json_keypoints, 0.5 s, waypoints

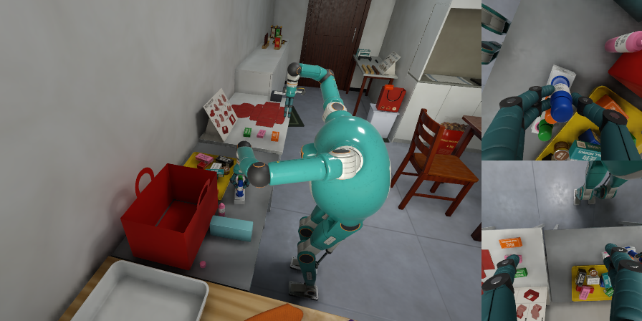R 298 -321 390, 0 0 -100, 0 100 0, 126, tips 0 -75 146, 12 74 147, -12 74 147. L 479 98 110, 5 1 -100, 86 51 5, 22, tips 0 20 145, 12 -18 146, -12 -19 146. Base. Camera 254 1112 986, 18 -80 -57, -97 -24 3
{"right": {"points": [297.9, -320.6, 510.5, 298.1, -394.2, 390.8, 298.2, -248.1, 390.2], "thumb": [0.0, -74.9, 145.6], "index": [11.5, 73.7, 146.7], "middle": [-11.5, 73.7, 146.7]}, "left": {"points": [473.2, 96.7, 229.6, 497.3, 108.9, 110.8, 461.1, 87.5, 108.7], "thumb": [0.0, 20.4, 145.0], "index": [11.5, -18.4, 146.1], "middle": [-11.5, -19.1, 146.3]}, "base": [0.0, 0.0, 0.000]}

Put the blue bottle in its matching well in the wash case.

{"right": {"points": [297.7, -320.5, 510.3, 297.9, -394.1, 390.6, 298.0, -248.0, 390.0]}, "left": {"points": [474.6, 95.8, 216.3, 492.6, 105.5, 97.2, 468.7, 91.3, 95.7], "thumb": [0.0, 6.4, 139.8], "index": [11.5, -6.8, 142.4], "middle": [-11.5, -7.4, 142.5]}, "base": [-0.3, 0.0, 0.000]}
